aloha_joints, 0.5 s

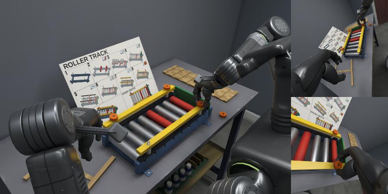R joints 144 34 -100 134 93 -97 122, 388 -124 124, 0 0 -100, 89 -46 0, 20, tips 8 29 123, 25 63 125, 7 65 124, -10 43 56, -22 42 51. L joints 141 86 -75 97 126 -99 -20, 360 400 281, 11 -13 -99, -63 76 -17, 38, tips 15 -20 124, 24 -73 125, 6 -73 125, -10 -40 66, -22 -39 60. Torso joints 143. Base. Camera -3 609 693, 57 -60 -56, -71 -70 2
[2.456, 1.509, -1.302, 1.696, 2.206, -1.732, -0.351, 0.40, 0.015, -0.020, 0.124, 0.024, -0.073, 0.125, 0.006, -0.073, 0.125, -0.010, -0.040, 0.066, -0.022, -0.039, 0.060, 2.519, 0.593, -1.737, 2.343, 1.628, -1.701, 2.132, 0.21, 0.008, 0.029, 0.123, 0.025, 0.063, 0.125, 0.007, 0.065, 0.124, -0.010, 0.043, 0.056, -0.022, 0.042, 0.051, 0.143, 0.000, 0.000, 0.000]

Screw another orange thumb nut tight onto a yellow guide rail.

[2.457, 1.507, -1.301, 1.696, 2.206, -1.733, -0.349, 0.40, 0.016, -0.020, 0.124, 0.024, -0.073, 0.125, 0.006, -0.073, 0.125, -0.010, -0.040, 0.066, -0.021, -0.039, 0.060, 2.565, 0.476, -1.809, 2.247, 1.768, -1.770, 2.407, 0.05, 0.029, 0.060, 0.110, 0.021, 0.049, 0.120, 0.006, 0.051, 0.119, -0.010, 0.043, 0.056, -0.021, 0.041, 0.051, 0.142, 0.000, 0.000, 0.000]
